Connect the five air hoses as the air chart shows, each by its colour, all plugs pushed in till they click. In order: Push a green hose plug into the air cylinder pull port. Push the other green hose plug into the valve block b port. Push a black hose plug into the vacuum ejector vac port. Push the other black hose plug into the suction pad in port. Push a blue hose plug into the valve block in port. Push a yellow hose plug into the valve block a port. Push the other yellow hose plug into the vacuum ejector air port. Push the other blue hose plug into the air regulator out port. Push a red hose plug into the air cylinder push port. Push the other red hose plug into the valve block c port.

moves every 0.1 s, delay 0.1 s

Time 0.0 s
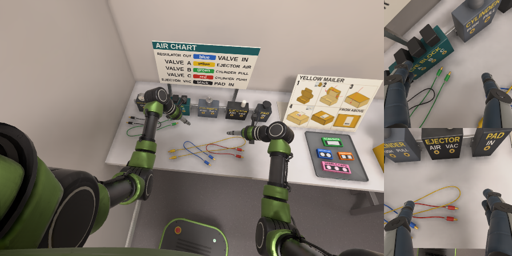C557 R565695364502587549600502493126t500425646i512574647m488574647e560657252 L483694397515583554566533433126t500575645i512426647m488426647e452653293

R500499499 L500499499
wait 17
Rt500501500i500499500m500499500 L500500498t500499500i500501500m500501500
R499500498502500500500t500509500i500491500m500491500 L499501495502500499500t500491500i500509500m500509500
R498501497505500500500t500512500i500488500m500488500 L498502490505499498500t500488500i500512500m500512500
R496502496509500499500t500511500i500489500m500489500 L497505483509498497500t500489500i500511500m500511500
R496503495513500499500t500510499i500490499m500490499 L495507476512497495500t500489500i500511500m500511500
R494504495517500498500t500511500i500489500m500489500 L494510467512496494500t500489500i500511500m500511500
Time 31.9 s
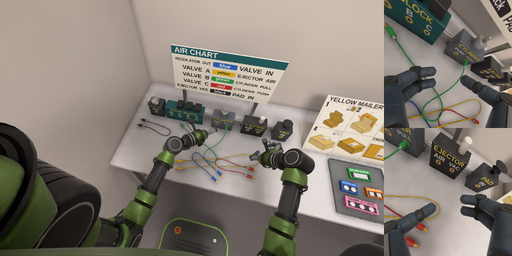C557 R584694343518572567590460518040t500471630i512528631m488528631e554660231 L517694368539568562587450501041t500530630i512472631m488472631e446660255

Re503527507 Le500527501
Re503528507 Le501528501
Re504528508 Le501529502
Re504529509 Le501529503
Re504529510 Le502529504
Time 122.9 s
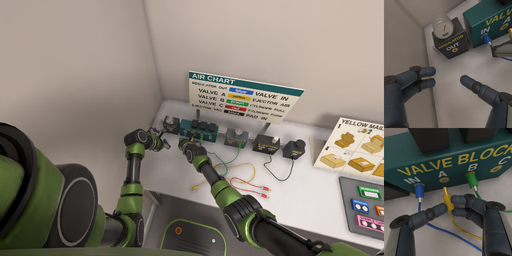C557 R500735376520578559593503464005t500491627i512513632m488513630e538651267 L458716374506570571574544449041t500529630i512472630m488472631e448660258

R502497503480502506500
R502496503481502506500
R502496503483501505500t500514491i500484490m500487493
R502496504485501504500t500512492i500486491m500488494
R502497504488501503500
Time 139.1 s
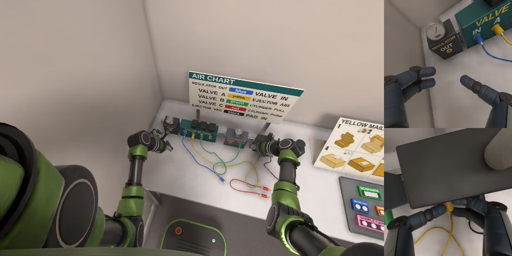C557 R595734359512595530593500463007t500489625i512513630m488514630e570654262 L462716372507571570572545448041t500529630i512472630m488472631e448660257

R497491491512495495500t500489502i500513501m500511501 L551506465496527510500
R496488487520491491500t500497500i500505500m500504500 L555506461499531511500
R496485485526488486500i500501500 L556507461502533511500
R496482481527484482500i500498500m500499500 L557508462505534511500
R496480478524481479500 L556509463507535511500
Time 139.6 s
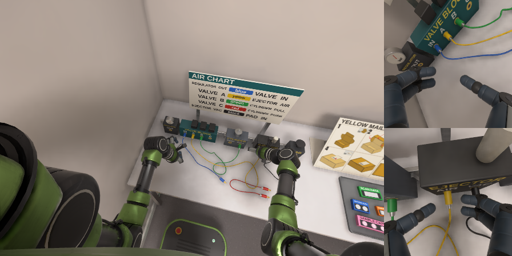C557 R594730356518584551596497472042t500470629i512529631m488529630e564658251 L483719358521575563539553425040t500529630i512472630m488472631e446660252

R496476474513477477500i500499500 L556510464507535511500
R496474470502475476500 L555510465506536512500
R496473469495476477500 L555511465502536512500
R497476470493479479500 L555512465499536513500
R499481474495485483500 L553513466494536512500
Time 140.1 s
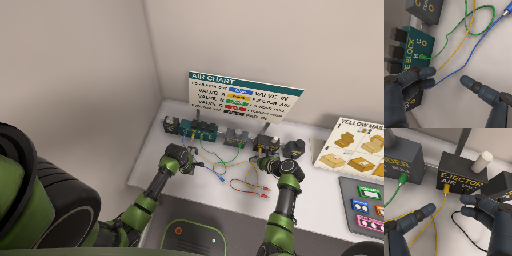C557 R593720346522571566595470501040t500471629i512528631m488528630e557660236 L506724344538575554492561421040t500529630i512472630m488472631e444660252

R499486479497490488500 L552514468490536511500
R500491486 L551516469486536509500
R500495492500497497500 L550518471483535507500
L545519473482532505500
L539519477484526503500
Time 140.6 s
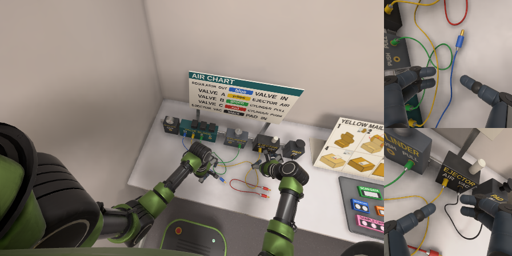C557 R593716340523571567590458513040t500471629i512528631m488528630e554660230 L526731331546586522447546428040t500529630i512472630m488472631e453660265

R499499499 L530517481489518501500
L522514485
L512509490497504500500
hold
hold
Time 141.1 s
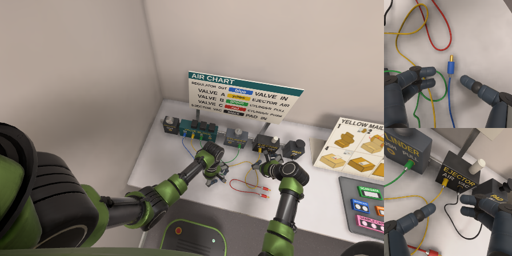C557 R592716340523571567589458514040t500471629i512528631m488528630e553660229 L537737324546589502433536435040t500529630i512472630m488472631e463657275

L500500499
hold
hold
L502505499492498501500t500495500i500505500m500505500
L504510499485495502500
L505515499479493503500t500495500i500505500m500505500
